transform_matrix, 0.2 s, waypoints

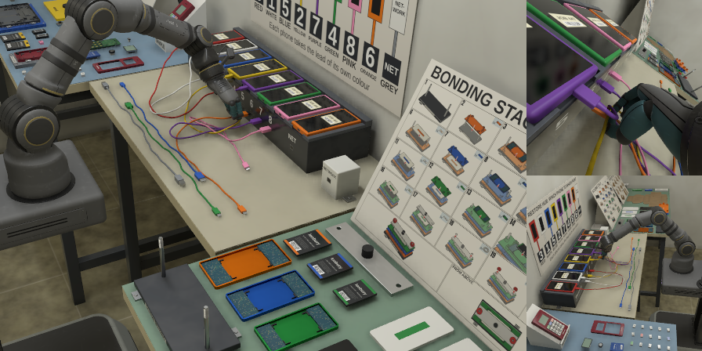R 559 22 30, 24 3 -97, 0 -100 -3, 0, tips 15 31 91, 16 44 92, 5 36 59. Base. Camera -94 -1317 802, 41 74 -54, 88 -47 2
matrix: 0.971 0.002 0.239 0.559 -0.005 -1.000 0.028 0.022 0.239 -0.028 -0.971 0.030; gripper: 0.000; thumb: 0.015 0.031 0.091; index: 0.016 0.044 0.092; middle: 0.005 0.036 0.059
base: 0.000 0.000 0.000

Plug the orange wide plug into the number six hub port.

matrix: 0.971 -0.006 0.240 0.567 -0.014 -0.999 0.031 0.021 0.239 -0.034 -0.970 0.031; thumb: 0.015 0.036 0.088; index: 0.017 0.040 0.089; middle: 0.005 0.037 0.059
